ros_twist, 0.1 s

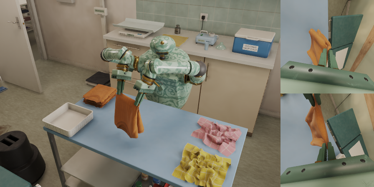R 646 -27 299, 50 13 -86, 85 -25 46, 6. L 685 106 292, 40 -24 -88, 85 -25 46, 7. Base. Camera 1594 642 1001, -74 -42 -52, -49 87 -2

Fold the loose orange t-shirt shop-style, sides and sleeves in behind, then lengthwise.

right_twist: {linear: {x: 0.055, y: -0.022, z: 0.001}, angular: {x: -0.03, y: -0.08, z: 0.25}}
right_gripper: {position: 0.007}
left_twist: {linear: {x: 0.012, y: -0.010, z: 0.000}, angular: {x: -0.02, y: -0.10, z: 0.30}}
left_gripper: {position: 0.007}
cmd_vel: {linear: {x: 0.000, y: 0.000}, angular: {z: 0.00}}
